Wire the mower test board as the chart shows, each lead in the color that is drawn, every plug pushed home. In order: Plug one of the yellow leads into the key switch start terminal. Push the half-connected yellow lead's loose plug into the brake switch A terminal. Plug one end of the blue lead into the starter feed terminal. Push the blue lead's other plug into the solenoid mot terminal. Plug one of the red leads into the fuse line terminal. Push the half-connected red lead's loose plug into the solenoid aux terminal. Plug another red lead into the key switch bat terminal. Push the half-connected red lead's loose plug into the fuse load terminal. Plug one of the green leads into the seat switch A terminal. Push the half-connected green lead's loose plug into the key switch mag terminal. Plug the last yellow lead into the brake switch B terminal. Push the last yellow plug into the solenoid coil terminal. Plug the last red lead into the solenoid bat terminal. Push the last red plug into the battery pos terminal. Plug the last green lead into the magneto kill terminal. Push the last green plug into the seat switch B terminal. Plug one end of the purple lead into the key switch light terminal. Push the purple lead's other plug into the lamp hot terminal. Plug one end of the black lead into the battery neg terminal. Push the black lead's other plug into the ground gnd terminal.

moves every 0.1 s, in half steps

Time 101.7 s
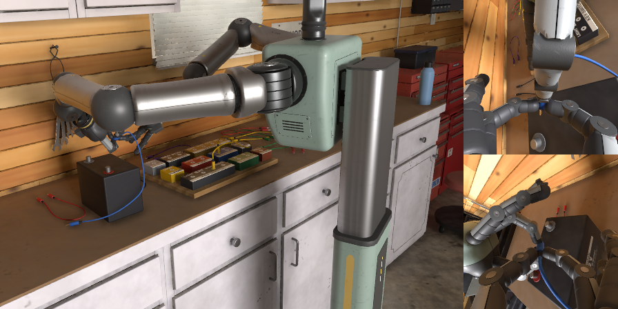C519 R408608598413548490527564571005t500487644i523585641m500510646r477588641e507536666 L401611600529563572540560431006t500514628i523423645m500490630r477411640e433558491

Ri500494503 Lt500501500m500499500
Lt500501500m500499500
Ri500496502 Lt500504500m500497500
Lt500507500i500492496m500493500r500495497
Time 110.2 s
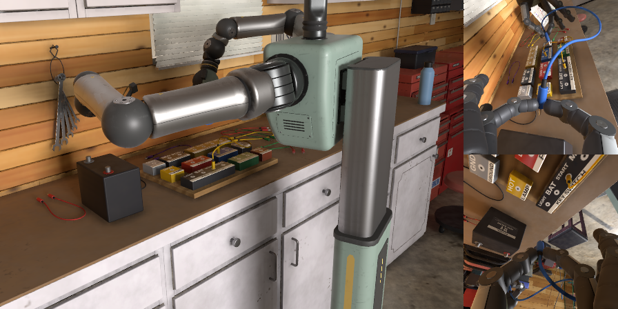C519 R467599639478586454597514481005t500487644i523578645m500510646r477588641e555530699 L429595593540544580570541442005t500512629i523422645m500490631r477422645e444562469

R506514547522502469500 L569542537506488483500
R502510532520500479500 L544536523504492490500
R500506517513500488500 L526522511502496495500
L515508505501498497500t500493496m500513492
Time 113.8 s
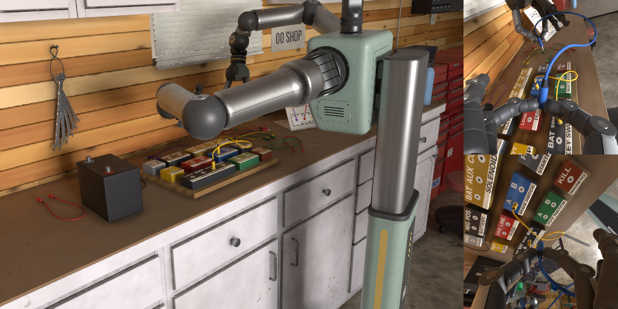C519 R500602679494594466598500482005t500487644i523578645m500510646r477588641e577523726 L471603631538539584577536448006t500513629i523423646m500490631r477423646e479567500

hold
hold
R508508514506504498500 L501498513501500502500
R510518530510510494500 L495500526503502503500
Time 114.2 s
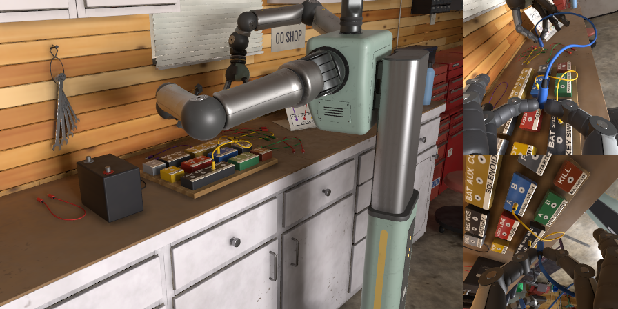C519 R500603680495595468598499480005t500487644i523578645m500510646r477588641e576523726 L471603632538539584577537448006t500513629i523423646m500490631r477423646e479567501

R512534551517516489500 L487504547503502503500
R516552571526518485500 L481506564506504504500
R515566580531518485500 L475508582507504506500
R517574578530516488500 L471508594507504508500
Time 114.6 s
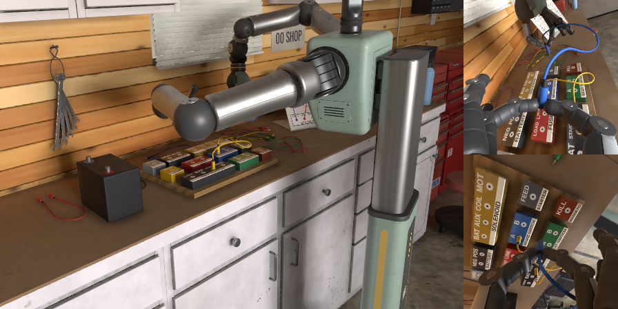C519 R502612692500598482595495469005t500487644i523578645m500510646r477588641e573524724 L467604643539536584575541448006t500513629i523423646m500490631r477423646e472572513

R515576559524510490500 L472508596510504509500t500496497i500499499m500508495r500499499
R511576539517504493500e472526494 L474506595510504509500t500495497m500510494
R508568519e477528496 L474506584507504508500t500494496m500511493
R504556505e483530500 L479504569507502506500t500493496m500512493
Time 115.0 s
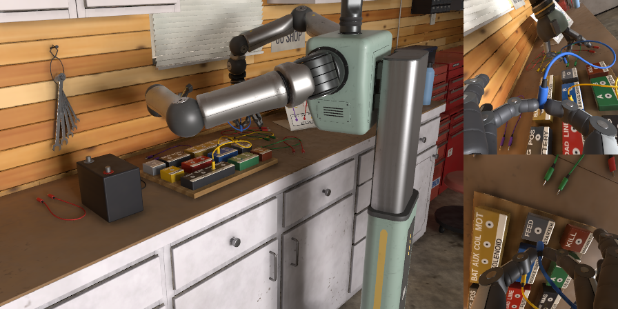C519 R505631705506600497592493463005t500487644i523578645m500510646r477588641e568530724 L460606666541533585570549448006t500513629i523422645m500490631r477422645e466575534

R504540498e487524501 L485502549504500505500t500492495m500514491
R503526497 L491502532503500503500t500493496m500512493
R503512497 L497500514t500495498i500501501m500508496r500501501
Lt500496498m500507496
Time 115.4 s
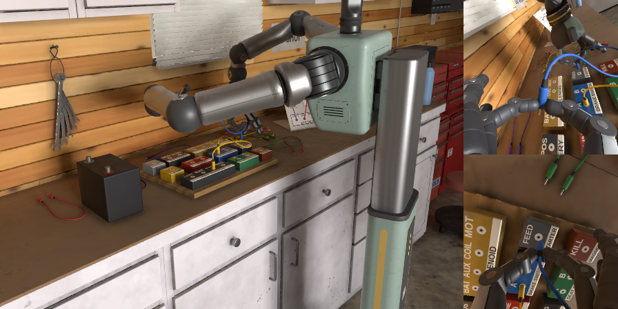C519 R505637705506600497593493463005t500487644i523578645m500510646r477588641e566533724 L457607674541531586568552448006t500513629i523422645m500490631r477422645e465576542

hold
hold
hold
R502498499501500502500
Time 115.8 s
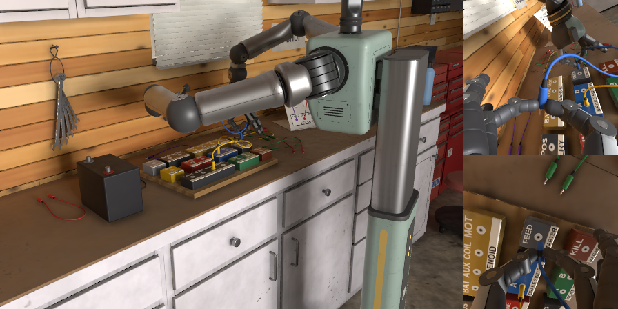C519 R505637704506600497593494463005t500487644i523578645m500510646r477588641e566533724 L457607674541531586569552449006t500513629i523423646m500490631r477423646e465576542

R503500501502500504500
R503502501502500506500
R504504500503500507500
R504506500503500507500
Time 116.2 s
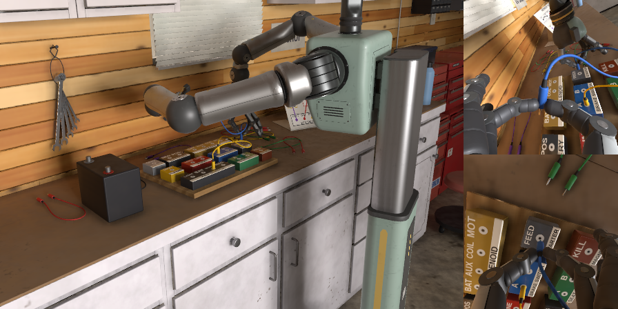C519 R505638705501600499593499463005t500487644i523578645m500510646r477588641e568534725 L457607674541531586569552449006t500513629i523423646m500490631r477423646e465576542

R503508501502500506500
R502508499
R502508499
R502510499
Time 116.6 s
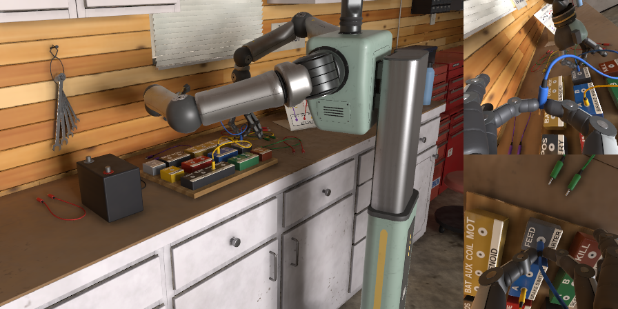C519 R505640705500600500593500463005t500487644i523578645m500510646r477588641e569535726 L457607674541531586569552449006t500513629i523423646m500490631r477423646e465576542

R502510499
R504510498
R502510499
R502512499
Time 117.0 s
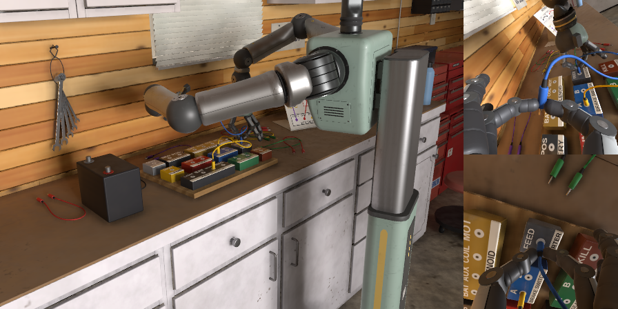C519 R505642705500600500593500463005t500487644i523578645m500510646r477588641e569536726 L457607674541531586569552449006t500513629i523423646m500490631r477423646e465576542

R502512499
R503512501
R503514501
hold
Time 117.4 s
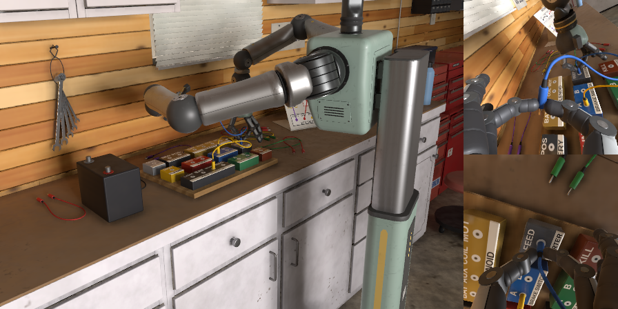C519 R505644705499600500593500463005t500487644i523578645m500510645r477588641e568537726 L457607674541531586569552449006t500513629i523423646m500490631r477423646e465576542

R503512501
hold
hold
hold
R504504500t500512495m500481491
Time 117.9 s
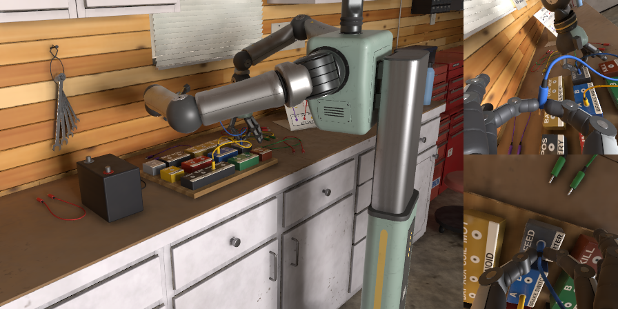C519 R505644705500600500593500463005t500487644i523578645m500510645r477588641e568537726 L457607674541531586569552449006t500513629i523423646m500490631r477423646e465576542

R503500501t500501500m500499500
R502498499t500499500m500501500
R502496499
R505494502t500499499
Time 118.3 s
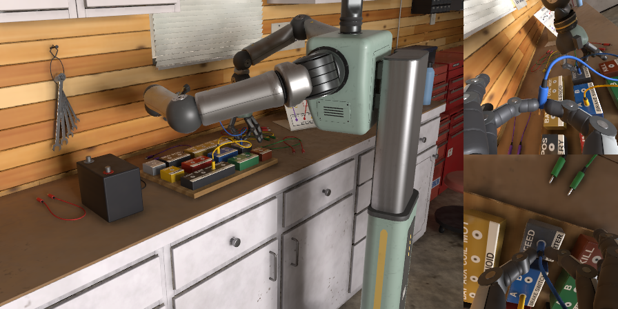C519 R505644705500600500593500463009t500485645i523578645m500513646r477588641e568537726 L457607674541531586569552449006t500513629i523423646m500490631r477423646e465576542

R507490506t500499500i500502499m500500499r500501499
R508480514t500495500i500503499m500504500r500502499
R510470520t500493500i500513493m500507500r500508494
R512454525501498502500t500494501i500517490m500507501r500509493
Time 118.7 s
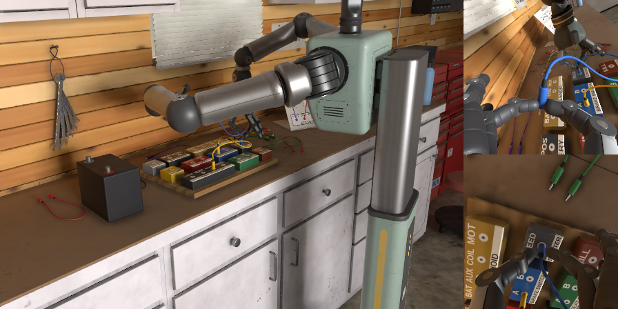C519 R506640708499600500593500463015t500482644i523582643m500515646r477590639e571535727 L457607674541531586569552449006t500513629i523423646m500490631r477423646e465576542

R512440530500494504500i500516490r500511492
R504422526499484509500i500512491r500509493e538458504
R492406518499472513500t500499500i500508494r500506495
R476396504502458521500i500505496
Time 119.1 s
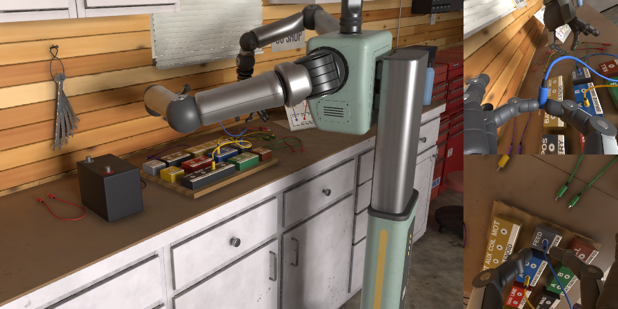C519 R507626713494600499596505471023t500479645i523598632m500519647r477601631e581527729 L457607674541531586569552449006t500513629i523423646m500490631r477423646e465576542

R463394489504448526500r500501499
R450398477506442530500r500503497
R440406468509438533500i500501499
R430416460514436535500r500503497e504474490
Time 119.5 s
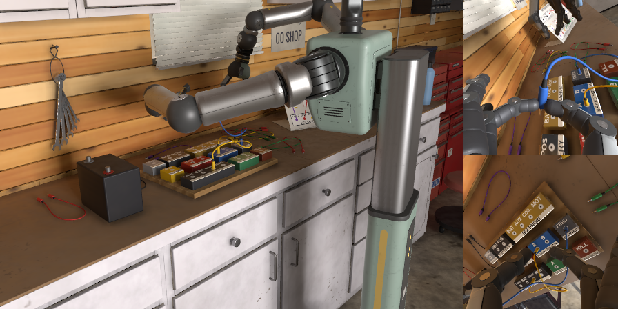C519 R495601710472596496594529518023t500478645i523601631m500519647r477601631e588519728 L457607674541531586569552449006t500513629i523423646m500490631r477423646e465576542

R424428451517438536500r500503497e493478488
R418438441521440537500e481484486
R414452433524444538500e471492486
R415468429523448536500e459498484
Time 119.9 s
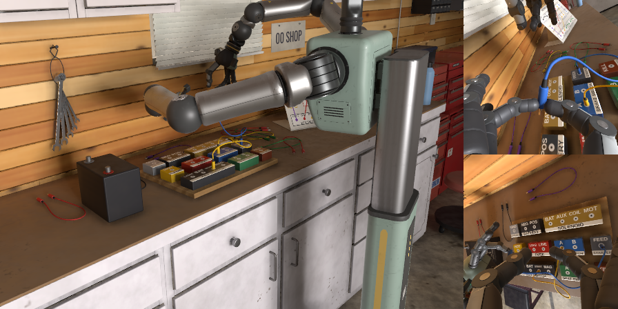C519 R476588697450586492565544562023t500478645i523601631m500519647r477600631e584515725 L457607674541531586569552449006t500513629i523423646m500490631r477423646e465576542

R419482429524454533500
R435500436520466528500
R454512445515476522500
R476518462509486511500
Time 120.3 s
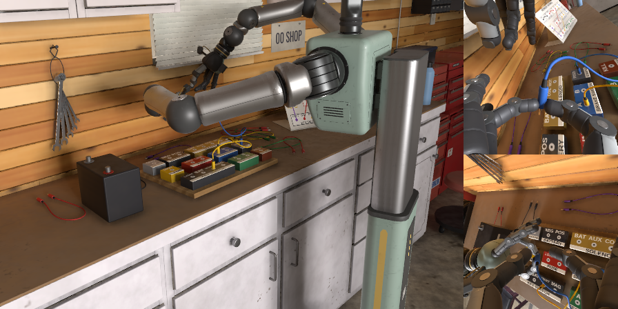C519 R460587683436576488536543583023t500478645i523601631m500519647r477600631e575516722 L457607674541531586569552449006t500513629i523423646m500490631r477423646e465576542

R492516475505494507500
R501510487502498504500
R503502497
hold
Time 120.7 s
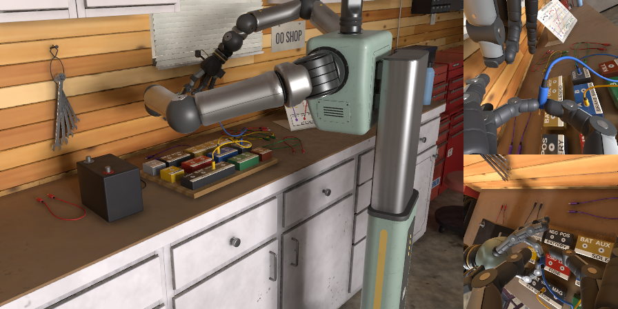C519 R459590680434574488532542585023t500478645i523601631m500519647r477600631e573517721 L457607674541531586569552449006t500513629i523423646m500490631r477423646e465576542

hold
R503506497
R505512491503502501500
R507522486504504500500
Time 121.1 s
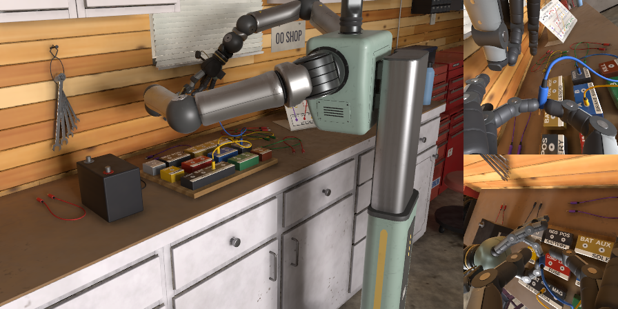C519 R459591679434574489533542585023t500478645i523601631m500519647r477600631e572518721 L457607674541531586569552449006t500513629i523423646m500490631r477423646e465576542

R510530481506506500500
R510536477506506500500
R510536477504504500500e477506490
R511530480503502501500e482506492
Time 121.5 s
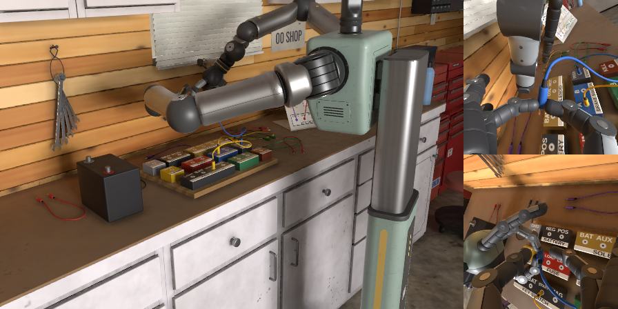C519 R461599675434575494536538585023t500478645i523601631m500519647r477600631e568519719 L457607674541531586569552449006t500513629i523423646m500490631r477423646e465576542

R511522485t500502500m500498500r500502498
R510514492m500497499
R507508495t500507498i500499500m500490497r500500499
Rt500501500i500502498m500499500r500503497
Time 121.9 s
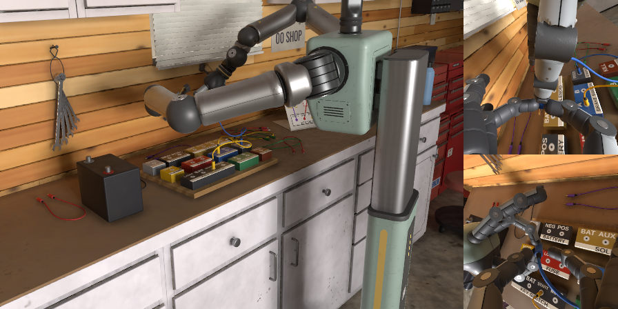C519 R462602673433574495536538585018t500480645i523600631m500516646r477599632e567520719 L457607674541531586569552449006t500513629i523423646m500490631r477423646e465576542

Rt500504499i500501499m500494499r500502498
Rt500500501i500504496m500502502r500505496
Rt500503501m500498501
Rt500503501m500498501
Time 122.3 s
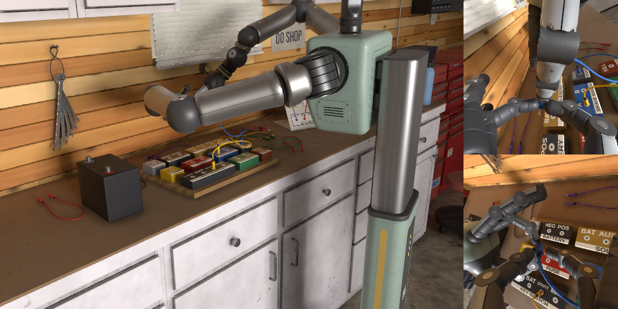C519 R462603673433574495536538585014t500483645i523599633m500514646r477600632e567520719 L457607674541531586569552449006t500513629i523423646m500490631r477423646e465576542

Rt500504500m500496500
Rt500499500m500495500
Rm500495500
Rt500510496i500503497m500488494r500499500
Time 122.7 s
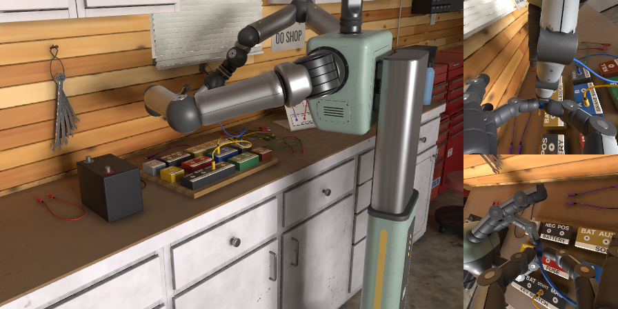C519 R462602673434575495536538585010t500483645i523598633m500510647r477602630e567520719 L457607674541531586569552449006t500513629i523423646m500490631r477423646e465576542

Rt500520491i500501500m500476486r500497503
Rt500527486i500497502m500468478r500494505
Rt500525487i500495504r500494505
Ri500494505m500467479r500493505 L502498499
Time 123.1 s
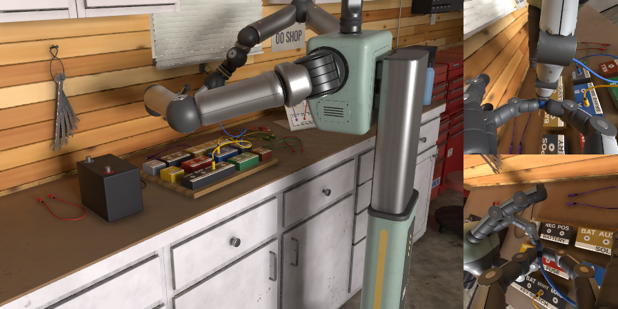C519 R462603673433574495536538585005t500486644i523596635m500509646r477596635e566520719 L457607674541531586569552449006t500513629i523423646m500490631r477423646e465576542

Ri500493505r500494504
Rr500496503
Rr500495503
Ri500496502r500495503
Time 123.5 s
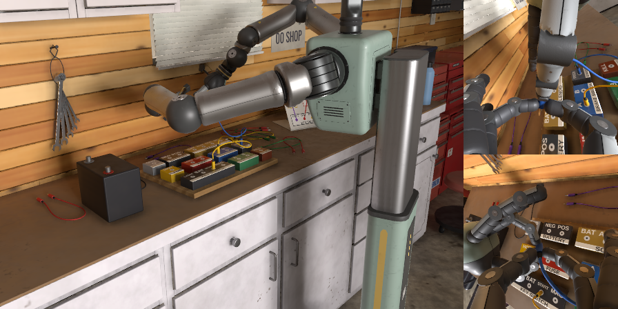C519 R462603673433574495536538585005t500486644i523589640m500509646r477590639e566520719 L457607674541531586569552449006t500513629i523423646m500490631r477423646e465576542

Ri500496502r500497501
Ri500496502r500497501
R504496500i500495502r500496502
Ri500495502r500494503
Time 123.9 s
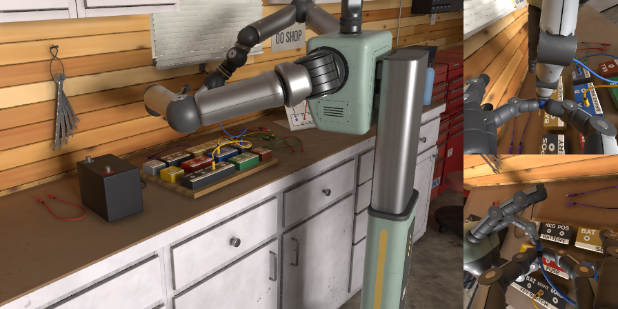C519 R462603673434575495536538585005t500486644i523585642m500509646r477585642e567520719 L457607674541531586569552449006t500513629i523423646m500490631r477423646e465576542

Ri500495502r500494503 Lt500495497i500499499r500499499
Ri500496502 Lt500494496m500509494
R504498498 Lt500497498m500505497
Lt500501500i500500501m500501500r500500501
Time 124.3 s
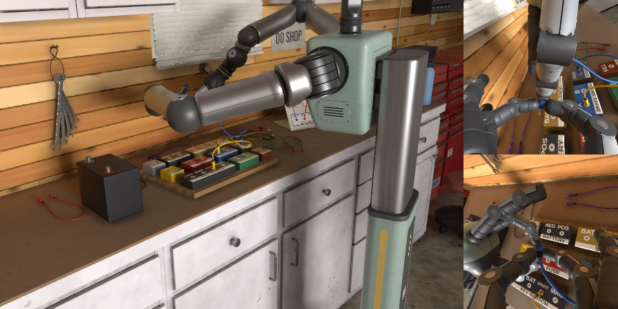C519 R462602673433574495536538585005t500486644i523578645m500509646r477579645e567520719 L457607674541531586569552449006t500513629i523423645m500490631r477422645e465576542

Lm500499500
Lt500501500i500501501r500501501
Lt500501500m500498500
Lt500502500m500498500
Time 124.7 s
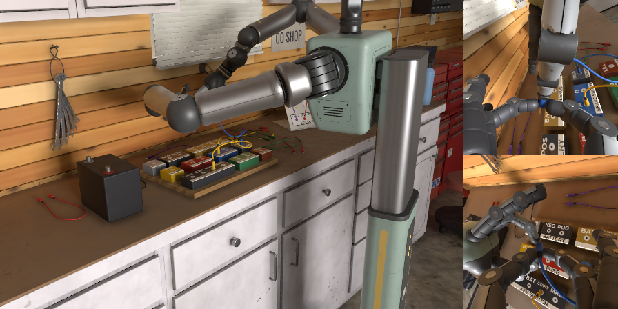C519 R462602673434575495536538585005t500486644i523578645m500509646r477579645e567520719 L457607674541531586569552449008t500515629i523423646m500489631r477423646e465576542

Lt500506500i500498499m500495500r500498499
Lt500506500i500488493m500493500r500488493
Lt500504500i500483490r500483490
Lt500501500i500482489m500497500r500482489
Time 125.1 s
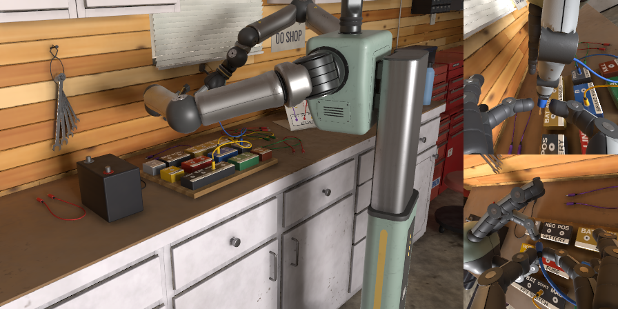C519 R462602673433574495536538585005t500486644i523578645m500509646r477579645e567520719 L457607674541531586569552449019t500520629i523414641m500483631r477414641e465576542

Li500485490r500485490
Li500490492r500490493
hold
Li500497497r500497497
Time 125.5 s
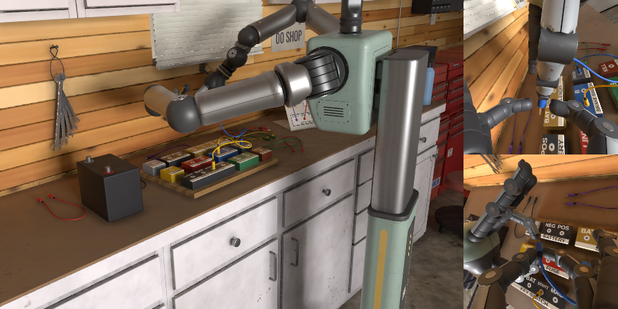C519 R462602673433574495536538585005t500486644i523578645m500509646r477579645e567520719 L457607674541531586569552449020t500520629i523400632m500482631r477400631e465576542

Li500496496
L503496497i500496496
R507500506501502497500 L501494493i500497498
R512504519498506490500 L497494488
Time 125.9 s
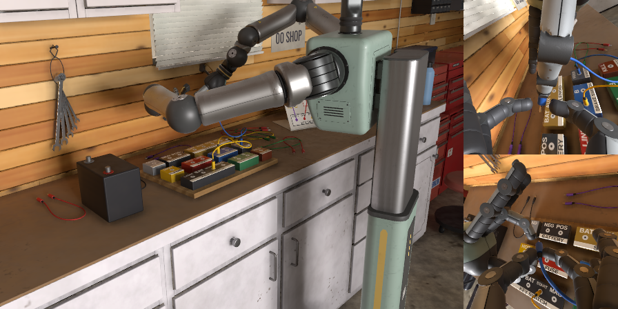C519 R463603674435576495537537585005t500486644i523578645m500509646r477579645e567520719 L457606673541531586569552449020t500520629i523400631m500482631r477398629e465575541

R520512539494510481500 L497492486i500497497
R528520564494514470500 L496490484
R537526586494520459500 L495490483
R545532600494526453500e485496489 L494488479
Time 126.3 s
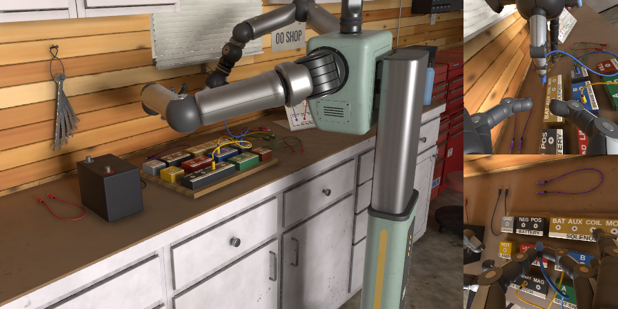C519 R470608689455589499556529577005t500486644i523578645m500509646r477579645e568519719 L455605669541531586569552449020t500520629i523397629m500482631r477398629e465575539

R548538608494528448500e470498480 L493484477
R547538610496530448500 L491480473
R545540600499528451500 L491478471e500482483
R538546584502524458500e433540469 L489476468
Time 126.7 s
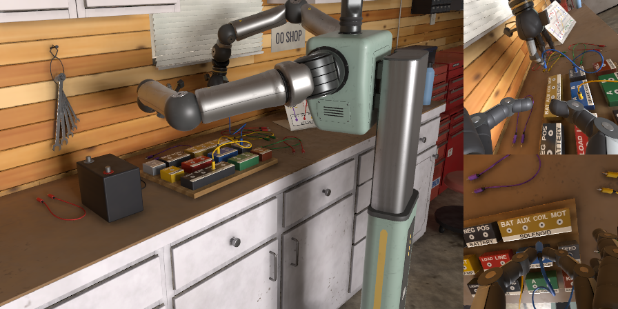C519 R480618713491600502578506562005t500486644i523578645m500509646r477579645e561520715 L453601664541531586569552449020t500520629i523397629m500482631r477398629e465572534

R530554563502518469500e437552474 L486476467
R520562539502512480500e450552479 L487480469
R513560521502506488500 L492484475
R507556506 L493486483
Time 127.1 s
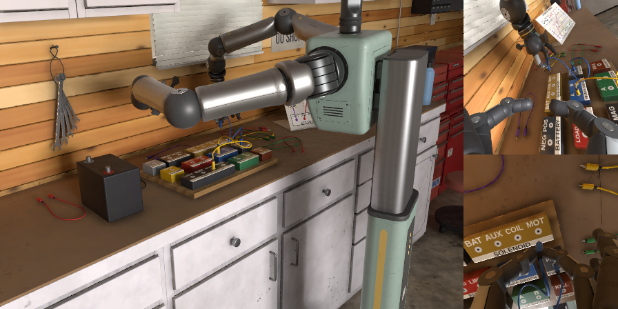C519 R483629720505600503583494556005t500486644i523578645m500509646r477579645e551530712 L449597658540531586569552449020t500520629i523397629m500482631r477398629e466569529

R504546500 L498492490
R503532501503500501500
R503518501
hold
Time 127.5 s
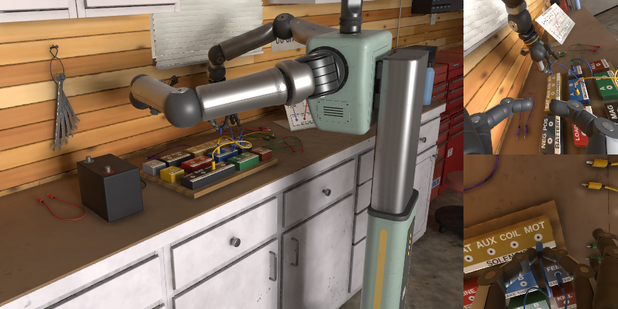C519 R483637720505600503583494556005t500486644i523578645m500509646r477579645e550535712 L449597657541531586569552449020t500520629i523397629m500482631r477398629e466568529

hold
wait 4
L504496500
hold
hold
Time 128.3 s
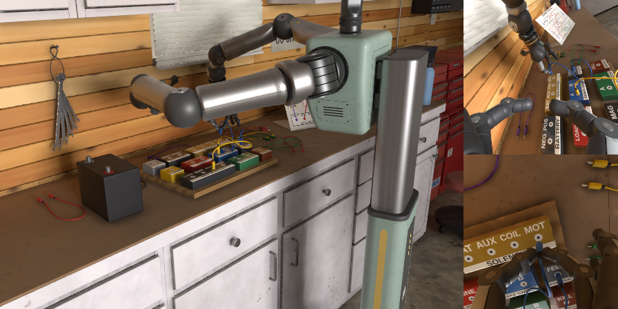C519 R483637720505600504583494556005t500486644i523578645m500509646r477579645e550535712 L449596657541531586569552449020t500520629i523397629m500482631r477398629e466568529

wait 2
R504502498
R504506500e496518502
R503508501498500501500e494522500
R503508501e496520502
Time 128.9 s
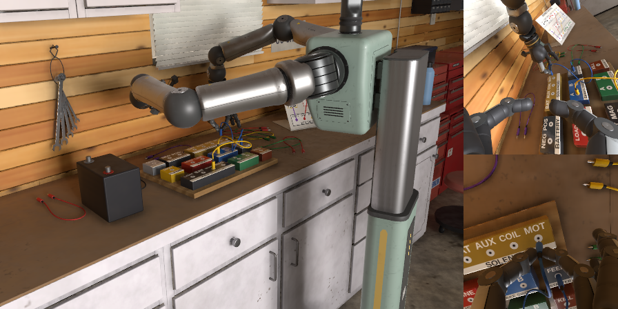C519 R483638721505600503583494556005t500486644i523578645m500509646r477579645e550537713 L449596657541531586569552449020t500520629i523397629m500482631r477398629e466568529

R504508498
R504508498
R504508498
R502508499
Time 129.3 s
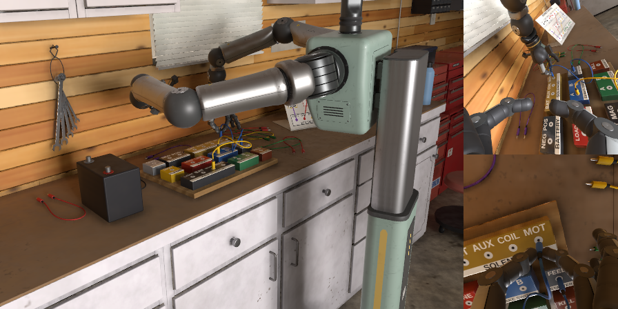C519 R483640720505600503583495556005t500486644i523578645m500509646r477579645e550539713 L449596657541531586569552449020t500520629i523397629m500482631r477398629e466568529

R503508501
R504508500
R504510500
R504512498
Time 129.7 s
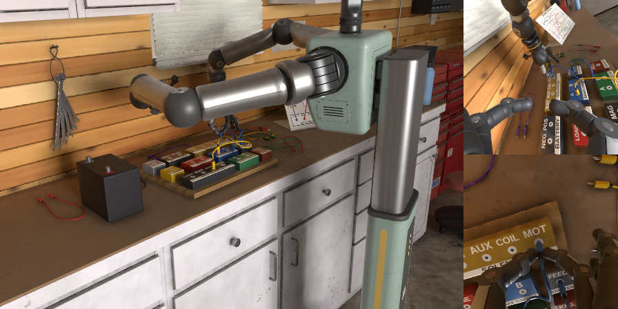C519 R483642721505600503583495556005t500487644i523578645m500509646r477579645e550540713 L449596657541531586569552449020t500520629i523397629m500482631r477398629e466568529

R504512498
R504512500
R504516500t500523489m500466478r500499500
R504516500
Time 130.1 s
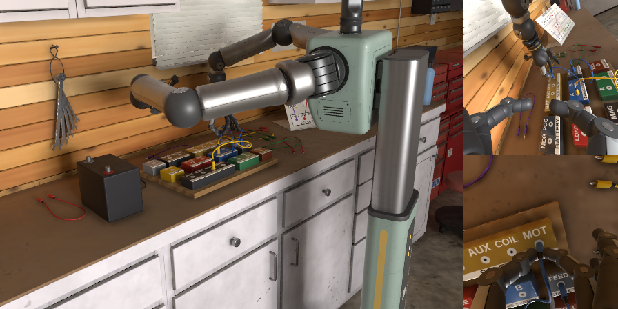C519 R483643721504600503583495556005t500487644i523578645m500509646r477578645e549541713 L449596657541531586569552449020t500520629i523397629m500482631r477398629e466568529

R504516500
R504514500
hold
hold
R506506500t500512495m500481491
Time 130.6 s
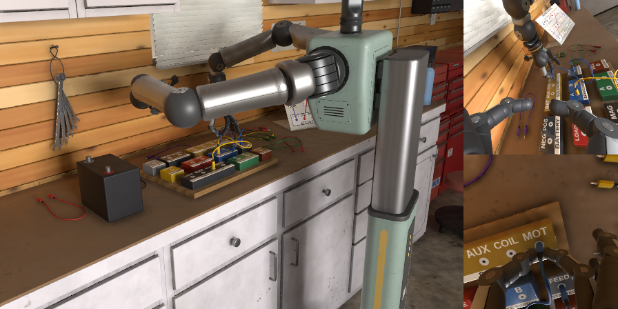C519 R483644721504600503583495556005t500487644i523578645m500509646r477578645e549542713 L449596657541531586569552449020t500520629i523397629m500482631r477398629e466568529

R506502500t500501500m500499500
R504500500t500499500m500501500
R504496500
R503494501t500499500
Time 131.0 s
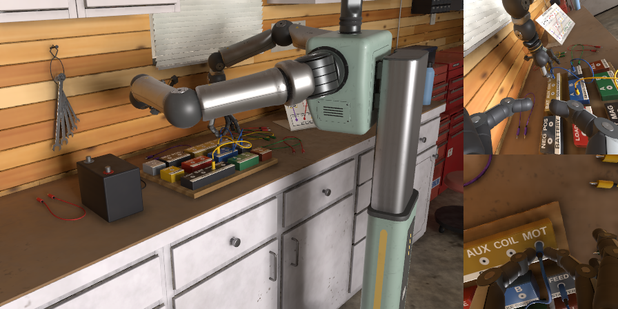C519 R483644721505600503583494556009t500485644i523578645m500512646r477578645e549541713 L449596657541531586569552449020t500520629i523397629m500482631r477398629e466568529

R502492504m500500499
R497484510t500496499i500502499m500504499r500502499
R493476516t500492500i500513493m500509500r500512494
R489466520t500493500i500514492m500508501r500517491
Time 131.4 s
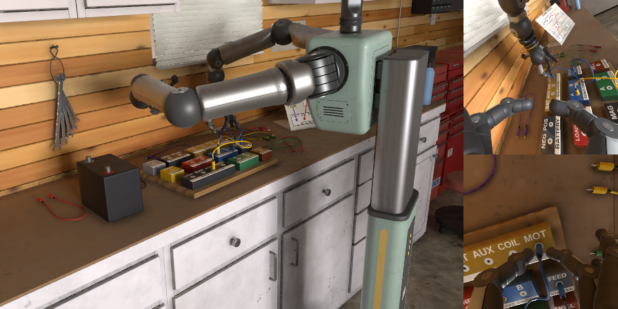C519 R482641723505600503583495556015t500481644i523581644m500515646r477581644e549540712 L449596657541531586569552449020t500520629i523397629m500482631r477398629e466568529

R486452525t500496501i500516490r500514492
R485436526t500500501i500513491r500513491
R486424525i500510493r500509492
R492424516t500501500i500507494r500507494
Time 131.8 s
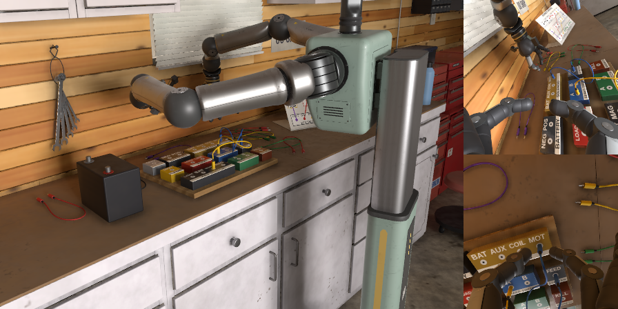C519 R478626729505600503583495556023t500478645i523600632m500519646r477599632e546535708 L449596657541531586569552449020t500520629i523397629m500482631r477398629e466568529

R496430512r500503497
R499448507r500504496
R502464504i500504496r500504496
R503482501i500504496
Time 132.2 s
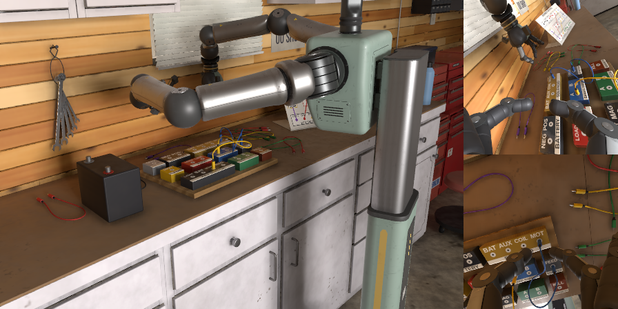C519 R476616730505600503583495556023t500479645i523599633m500519646r477599633e544530704 L449596657541531586569552449020t500520629i523397629m500482631r477398629e466568529

Ri500504496
R506500500
hold
Rr500504496
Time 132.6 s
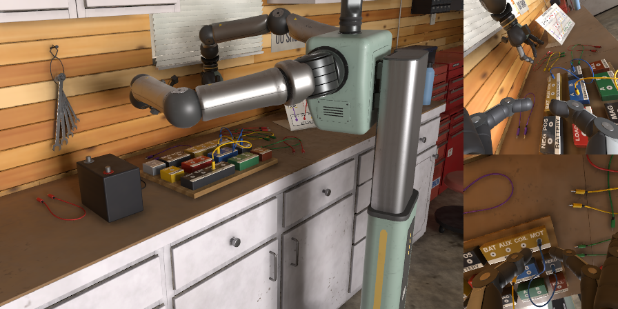C519 R477616730505600503583494556023t500479645i523598633m500519646r477598633e544530704 L449596657541531586569552449020t500520629i523397629m500482631r477398629e466568529

Ri500504496 B502507500
B505520500
L498500494 B509534500
Rr500504496 B511545501
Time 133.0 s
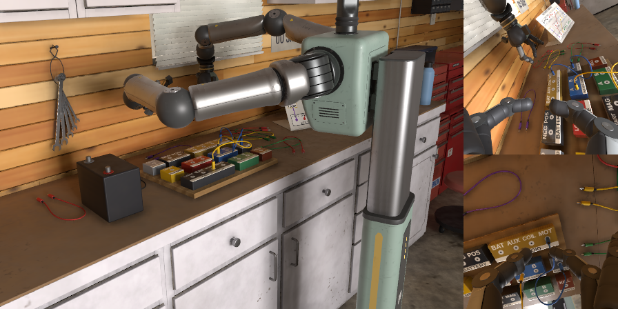C519 R470616724504600502583495556023t500479645i523598633m500519646r477598633e538530698 L443596650541532586568552448020t500520629i523397629m500482631r477398629e460568523

Ri500504496 B513553501
B514555501
Rr500506494 B514554501
B512549501
